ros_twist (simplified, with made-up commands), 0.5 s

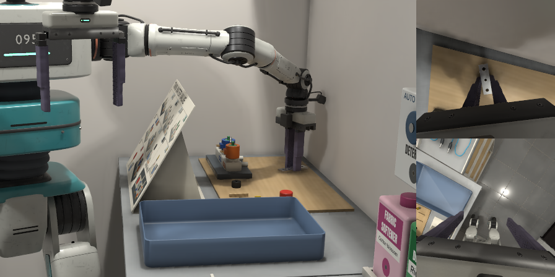R 440 24 332, 0 0 -100, 0 -100 0, 128. L 95 784 25, 0 0 -100, 100 4 0, 26. Base. Camera 1617 -382 566, -84 48 -24, 49 87 2

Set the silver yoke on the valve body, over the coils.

right_twist: {linear: {x: 0.000, y: 0.000, z: 0.000}, angular: {x: 0.00, y: 0.00, z: 0.00}}
right_gripper: {position: 0.128}
left_twist: {linear: {x: -0.019, y: -0.052, z: 0.118}, angular: {x: 0.00, y: 0.00, z: -0.37}}
left_gripper: {position: 0.000}
cmd_vel: {linear: {x: 0.000, y: 0.000}, angular: {z: 0.000}}
